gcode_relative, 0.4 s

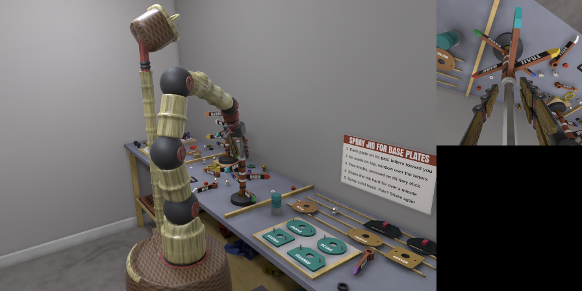R 404 389 258, 29 28 -92, -69 72 0, 46. Base. Camera -120 -1066 761, 26 92 -28, 96 -28 -5

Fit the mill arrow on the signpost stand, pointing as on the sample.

G91 G1 X-42.4 Y-8.7 Z26.9 A0.4 B-0.5 C0.5 S46.2
